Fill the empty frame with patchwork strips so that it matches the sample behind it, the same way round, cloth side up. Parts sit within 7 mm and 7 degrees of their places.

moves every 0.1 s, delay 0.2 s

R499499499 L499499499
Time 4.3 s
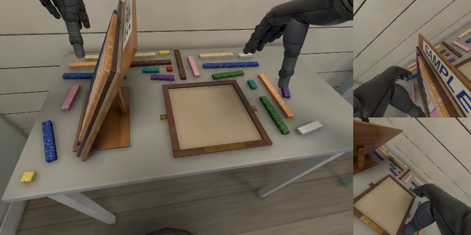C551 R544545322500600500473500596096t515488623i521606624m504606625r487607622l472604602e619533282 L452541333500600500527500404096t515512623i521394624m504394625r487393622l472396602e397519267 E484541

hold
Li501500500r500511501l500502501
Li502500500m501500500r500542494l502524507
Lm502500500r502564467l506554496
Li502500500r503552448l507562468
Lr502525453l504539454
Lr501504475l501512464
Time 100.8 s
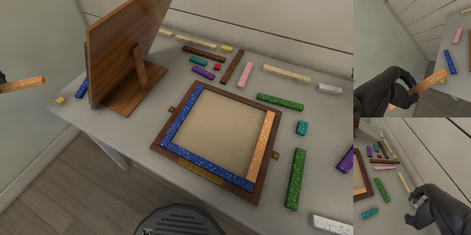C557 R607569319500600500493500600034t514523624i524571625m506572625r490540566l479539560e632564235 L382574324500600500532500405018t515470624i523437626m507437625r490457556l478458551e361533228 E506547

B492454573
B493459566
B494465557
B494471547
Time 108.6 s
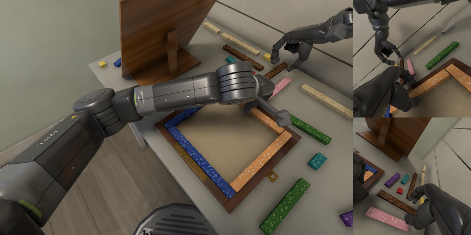C557 R579590359500600499442501581034t514523624i524571625m506572625r490540566l479539560e607575273 L553601325514598512424518438035t515478625i524428626m506428626r490459563l478460556e452580305 E506547

L496477498r500500502
L486470496500498500500
L472469493500496501500r500501501l500500501e483485507
L455477490499495501500r500501501e469491506
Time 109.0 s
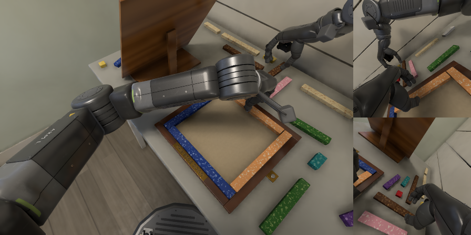C557 R577591361500600500440500580034t514523624i524571625m506572625r490540566l479539560e605575275 L551594324514598512424518437035t515478625i524428626m506428626r490459565l479461558e450576306 E506547

L443485488498493501500e459497502
L437491486498492502500e454501498
L435490485498492502500e453499496
L436490486498492502500e452498493
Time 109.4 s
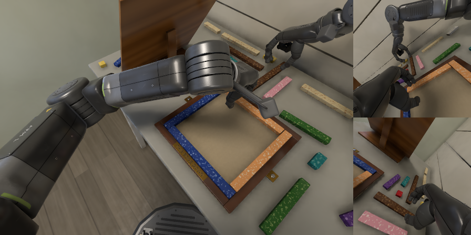C557 R577591361500600500440500580034t514523624i524571625m506572625r490540566l479539560e605575275 L530587320511599512430517430035t515478625i524428626m506428626r490460566l479462559e435574308 E506547

L435491487497492502500e451497490
L435490490497492503500
L435492493497493503500
L434491498498492502500
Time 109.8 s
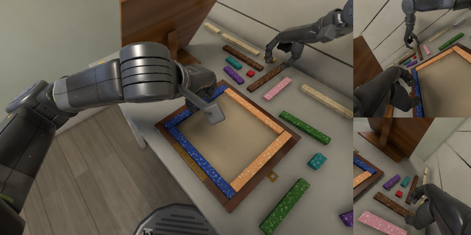C557 R578591361500600500440500580034t514523624i524571625m506572625r490540566l479539560e606575275 L504583315508599510438513423035t515478625i524428626m506428626r490460566l479462559e415573304 E506547

L434491501498492502500
L435490504497492502500
L436490508497493502500
L436490512497492501500
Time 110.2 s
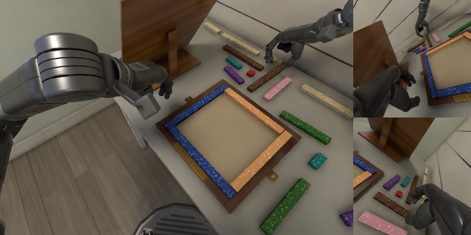C557 R578591361500600500440500580034t514523624i524571625m506572625r490540566l479539560e606575275 L478579315505600508446510416035t515478625i524428626m506428626r490460566l479462559e392570292 E506547

L436491515498492501500e452480450
L438491518498493501500e460479451
L438491522498493501500e469479455
L440491523498493501500e478481462
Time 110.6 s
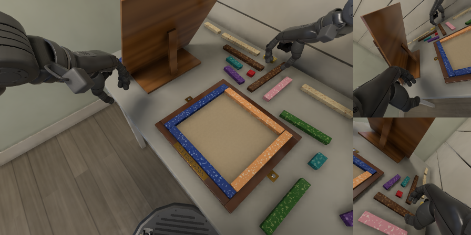C557 R578591361500600500440500580034t514523624i524571625m506572625r490540566l479539560e606575275 L452576321503600505455506411035t515478625i524428626m506428626r490460566l479462559e373562272 E506547

L441491524498493501500e484483469
L442490523498493501500e488485474
L442491523499493501500
L449492520499494501500
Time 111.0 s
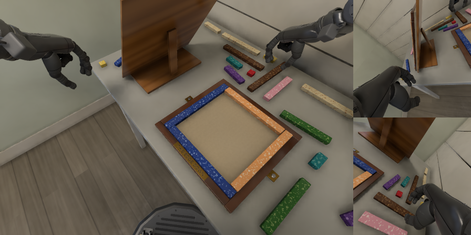C557 R578591361500600500440500580034t514523624i524571625m506572625r490540566l479539560e606575275 L428572331502600502464503407035t515478625i524428626m506428626r490460566l479462559e365555258 E506547

L456493517499495501500
R501499499 L469495512499496501500
L480496507500497501500
L492497502
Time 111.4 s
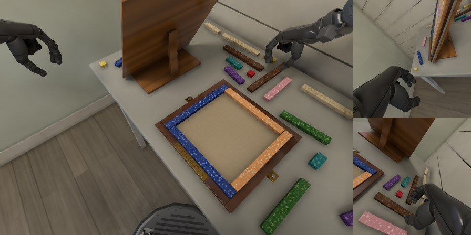C557 R578591362500600500440500580034t514523624i524571625m506572625r490540566l479539560e606575275 L409570339501600501471501404035t515478625i524428626m506428626r490460566l479462559e364553254 E506547

L498498500
hold
hold
hold
hold
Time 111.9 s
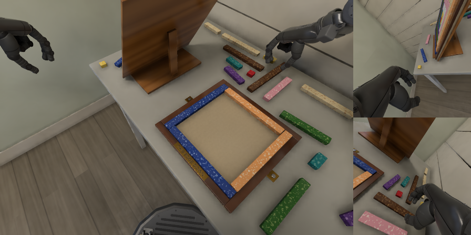C557 R578591361500600500440500580034t514523624i524571625m506572625r490540566l479539560e606575275 L407570340500600501472501404035t515478625i524428626m506428626r490460566l479462559e364553254 E506547

L502498498
L503498498
hold
hold
hold
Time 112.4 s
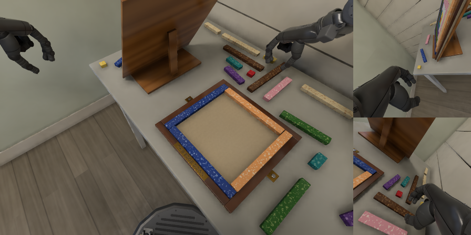C557 R578591361500600500440500580034t514523624i524571625m506572625r490540566l479539560e606575275 L408570339500600501472501404035t515478625i524428626m506428626r490460566l479462559e364553254 E506547

R500506499t501499500i500501500m500501500
R500514499
R501522499
R501525499
R500521499
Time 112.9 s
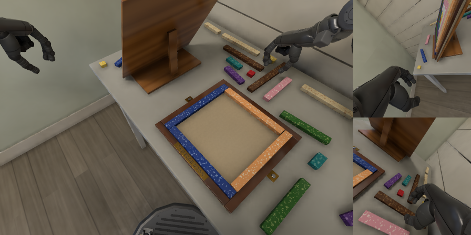C557 R578596362500600500440500580036t515522624i524572625m506572625r490540566l479539560e606577274 L408570339500600501472501404035t515478625i524428626m506428626r490460566l479462559e364553254 E506547

R500513499
R500505499
hold
hold
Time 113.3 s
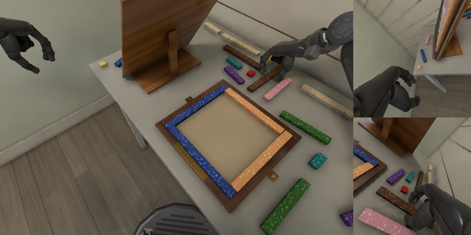C557 R578603361500600500440500580036t515522624i524572625m506573625r490540566l479539560e606580272 L408570339500600501472501404035t515478625i524428626m506428626r490460566l479462559e364553254 E506547

hold
Re507492498
Re513484496
Re514480496
Re513480496
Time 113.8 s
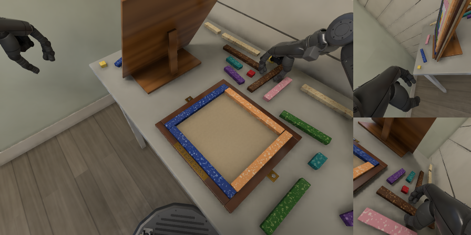C557 R578603361500600500440500580036t515522624i524572625m506572625r490540566l479539560e608577271 L408570339500600501472501404035t515478625i524428626m506428626r490460566l479462559e364553254 E506547

Re511480497
Re510479497
Re509479498
Re508480498
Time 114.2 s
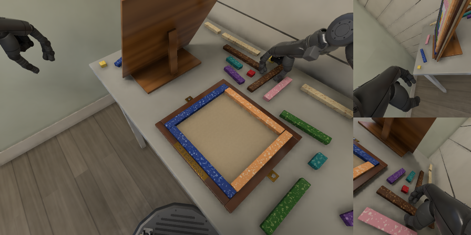C557 R578603361500600500440500580036t515522624i524572625m506572625r490540566l479539560e613569270 L408570340500600501472501404035t515478625i524428626m506428626r490460566l479462559e364553254 E506547

Re506483498
hold
hold
hold
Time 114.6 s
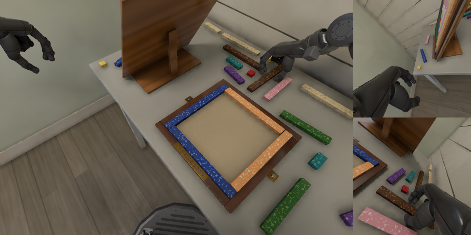C557 R578603361500600500440500580036t515522624i524572625m506572625r490540566l479539560e616562270 L408569339500600501472501404035t515478625i524428626m506428626r490460566l479462559e364553254 E506547

hold
R501500499t500505500i500495500m500495500
R501501499501500500500t500511500i500489500m500489500
R500501499t500506500i500493500m500494500
Rt500505499i499498499m500498499r500500499l500500499
Rt500508498i499497499m500497499r500500497l501500498
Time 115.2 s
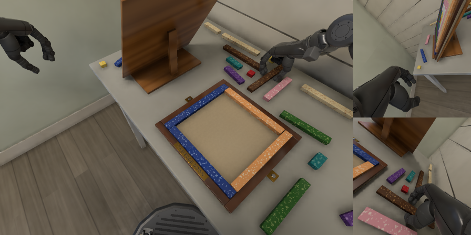C557 R578603361500600501440500580021t515529624i524565625m506565625r490540566l479539560e616562269 L408569339500600501472501404035t515478625i524428626m506428626r490460566l479462559e364553254 E506547

Rt501511497i499496499m500495498l501501497
Rt501509498i499495499r500500497
R500497499t501509498i499494499r500500497l501500497
R501488499r500500497l500500498
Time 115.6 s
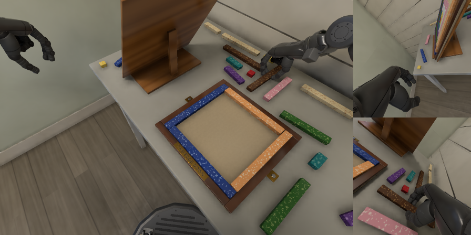C557 R578603361500600501440500580019t515531624i524565625m507565625r490540564l479539557e616563269 L408569339500600501472501404035t515478625i524428626m506428626r490460566l479462559e364553254 E506547

R498477498m499495499r500500497l500500498
R487468490501500502500r500500497l500500498
R473466480503500504500
R460477471505500506500r500501497l500501498
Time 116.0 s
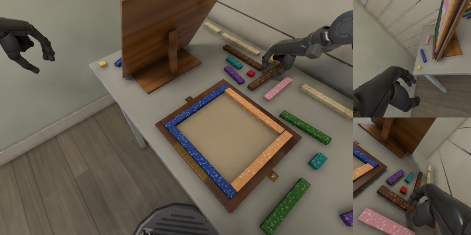C557 R577598361500600501440499580018t515531624i523564625m506564625r490540560l479540554e616560269 L408569339500600501472501404035t515478625i524428626m506428626r490460566l479462559e364553254 E506547

R452489466505499507500
R448497463505499507500
R448497463506500508500r499501499l500501499e506504489
R447497463506500508500e504504492
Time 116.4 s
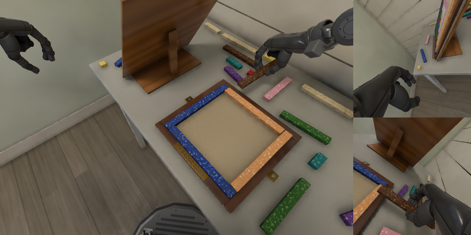C557 R560590350492599507440489579018t515531624i523564625m506564625r490541557l479540552e621561263 L408569339500600501472501404035t515478625i524428626m506428626r490460566l479462559e364553255 E506547

R448497463506499508500
R448498463505499507500t500510497r500501499l500501499
R450498464505499507500
R455500469505499507500
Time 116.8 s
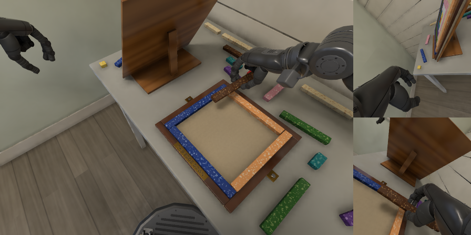C557 R538589335482597516441476577018t515531624i523564625m506564625r490542557l478541552e621564261 L408570340500600501472501404035t515478625i524428626m506428626r490460566l479462559e364553255 E506547

R464504474504500506500
R476509483502500504500
R487510490
R496507496500499501500
